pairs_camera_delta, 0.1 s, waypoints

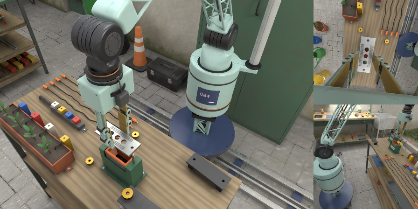R -126 94 777, 0 70 71, 62 -56 55, 55. Base. Camera 1695, 0 -71 -71

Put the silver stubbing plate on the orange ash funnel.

position x=+0 y=+2 z=+2 rotation rx=-0.2 ry=-0.3 rz=+0.2 grip=-13 | base forward=+0 left=+0 turn_left=+0.0
